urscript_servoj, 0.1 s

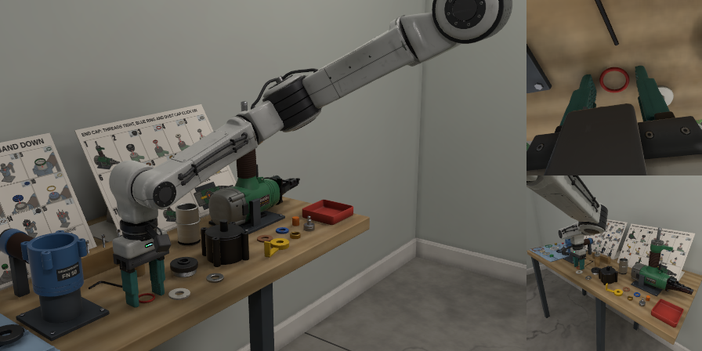R joints -25 63 -99 66 67 -72 83, 674 488 12, 0 0 -100, 23 -97 0, 51. Torso joints 488. Camera -342 912 555, 79 -55 -28, -58 -81 -3
servoj([-0.4309, 1.0913, -1.7243, 1.1535, 1.1749, -1.2550, 1.4529])
rq_move(116)
set_torso([0.488])

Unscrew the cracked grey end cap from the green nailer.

servoj([-0.3889, 1.1150, -1.7082, 1.2360, 1.1721, -1.3076, 1.4861])
rq_move(59)
